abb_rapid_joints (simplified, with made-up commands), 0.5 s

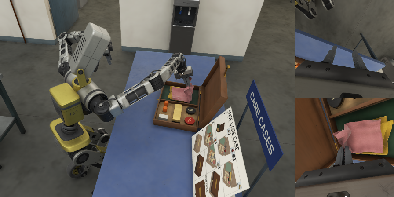R joints 110 14 -120 44 96 -82 -13, 656 -249 120, 28 -35 -90, -56 70 -44, 3. L joints 119 68 -90 122 109 -96 22, 363 245 162, 17 -11 -98, 56 83 0, 50. Torso joints 281. Base. Camera -318 -983 1037, 49 57 -66, 78 -63 3
T_ROB_R: MoveAbsJ [110.2,14.0,-120.3,43.8,95.7,-81.7,-12.7], v10, fine, tool0;
T_ROB_R: g_MoveTo 3.5;
T_ROB_L: MoveAbsJ [118.6,67.8,-90.1,121.7,109.2,-95.6,22.5], v10, fine, tool0;
T_ROB_L: g_MoveTo 49.9;
Set_torso [281.2];
Set_base [0.0,0.0,0.0];

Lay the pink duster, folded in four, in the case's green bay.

T_ROB_R: MoveAbsJ [110.2,14.5,-118.5,44.1,97.9,-83.4,-13.0], v30, fine, tool0;
T_ROB_R: g_MoveTo 0.0;
